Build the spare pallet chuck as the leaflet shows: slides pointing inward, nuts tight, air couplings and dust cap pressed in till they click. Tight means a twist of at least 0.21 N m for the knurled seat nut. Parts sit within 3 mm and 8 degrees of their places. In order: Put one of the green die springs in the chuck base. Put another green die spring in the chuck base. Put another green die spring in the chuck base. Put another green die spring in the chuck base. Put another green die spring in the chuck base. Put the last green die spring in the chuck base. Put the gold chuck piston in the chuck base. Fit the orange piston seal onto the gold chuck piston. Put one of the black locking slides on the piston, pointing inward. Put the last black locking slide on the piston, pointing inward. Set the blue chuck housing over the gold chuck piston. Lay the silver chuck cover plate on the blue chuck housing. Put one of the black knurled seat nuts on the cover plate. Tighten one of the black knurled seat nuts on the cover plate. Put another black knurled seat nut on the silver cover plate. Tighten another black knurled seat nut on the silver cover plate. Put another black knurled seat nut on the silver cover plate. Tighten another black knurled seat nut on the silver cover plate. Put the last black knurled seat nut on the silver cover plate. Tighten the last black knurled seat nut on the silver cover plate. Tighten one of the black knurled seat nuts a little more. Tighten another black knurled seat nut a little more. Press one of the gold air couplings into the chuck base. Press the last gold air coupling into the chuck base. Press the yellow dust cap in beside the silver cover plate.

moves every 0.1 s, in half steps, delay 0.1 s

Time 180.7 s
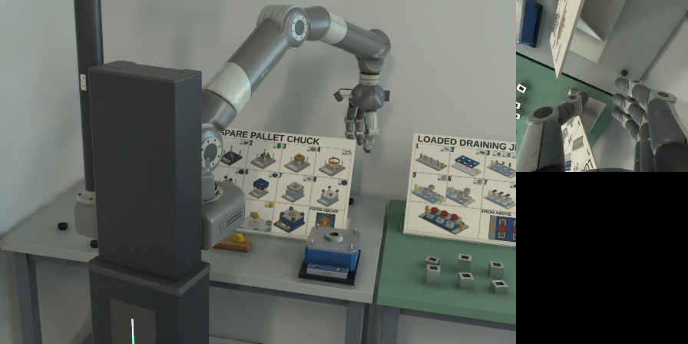C520 R584644728500600501483499598042t500464676i530530678m500530678r470530678e518556659

R493618558504548499500i500502500m500501500r500501500
R492618556504550499500t500502500
R492616553504550499500
R489606548504544499500
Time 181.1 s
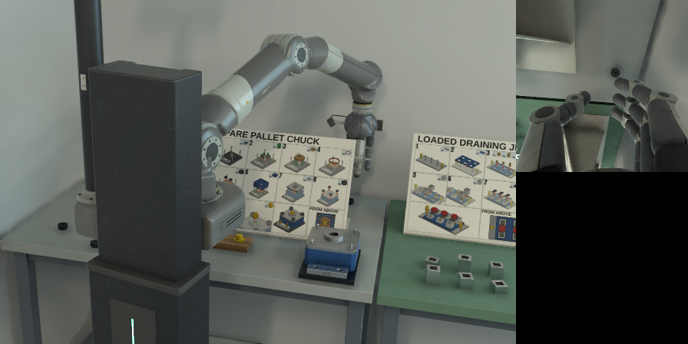C520 R583672743501600502523498597038t500468676i530530678m500529678r470529678e520575670

R493590539504538499500
R493564528503528500500
R496540517501516499500
R501518507501508499500
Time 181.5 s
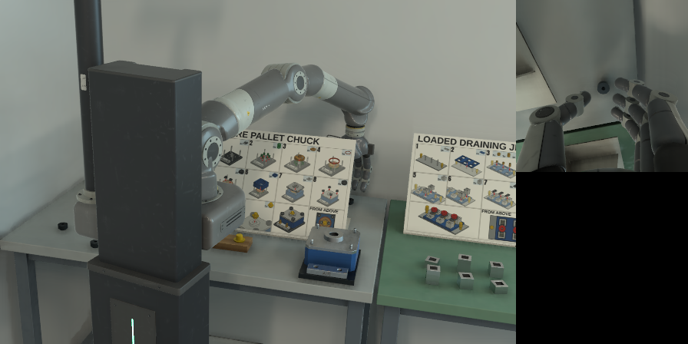C520 R581691752501600503550497587038t500468676i530530678m500529678r470529678e521593676

hold
R501502499
hold
hold
